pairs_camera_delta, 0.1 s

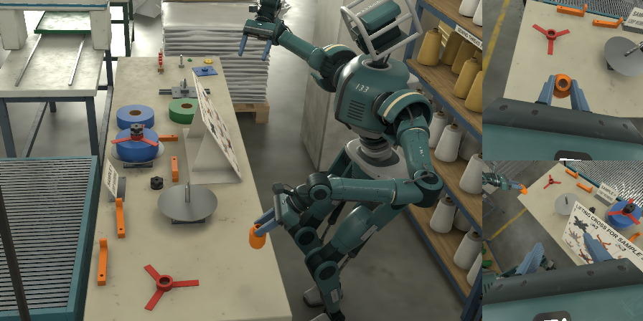R 39 -373 1893, -31 94 -15, -92 -25 31, 78. L 52 188 1514, -75 56 35, -1 -54 84, 29. Base. Camera 1139, 6 -84 -54

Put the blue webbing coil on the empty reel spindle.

R: position x=-1 y=+0 z=+1 rotation rx=-0.1 ry=+0.0 rz=-0.1 | L: position x=-1 y=+0 z=+0 rotation rx=-0.1 ry=+0.0 rz=-0.1 grip=-9 | base forward=+41 left=-26 turn_left=-2.7
